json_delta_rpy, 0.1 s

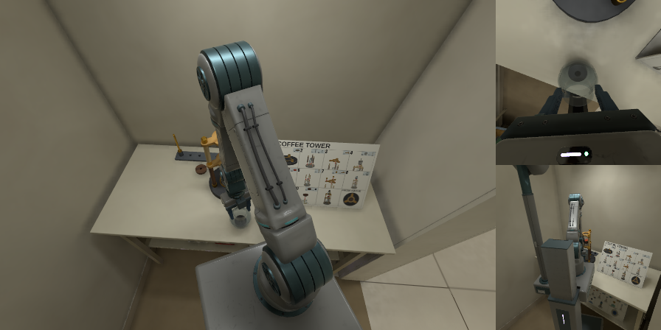R 345 35 104, -18 -3 -98, 16 -99 0, 63. Base. Head -19 52. Camera -5 125 861, 58 -21 -79, -33 -94 0

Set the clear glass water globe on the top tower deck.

{"arm": {"position": {"x": 0.3, "y": 0.6, "z": 0.0}, "grip": 0.21}}
